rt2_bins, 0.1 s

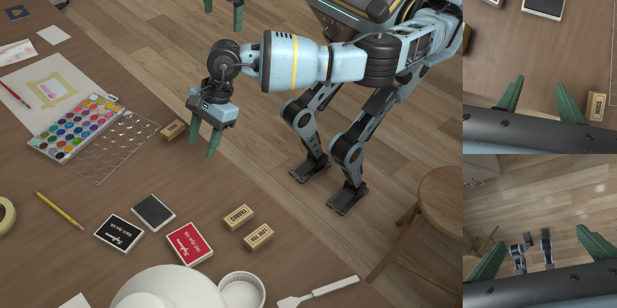R 475 -145 187, 0 0 -100, 0 -100 0, 110. L 744 104 78, 36 3 -93, 9 -100 0, 50. Camera 1155 691 820, -44 -52 -73, -76 65 0

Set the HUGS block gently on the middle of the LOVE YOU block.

0 128 126 128 128 128 128 0 124 110 126 129 124 131 139
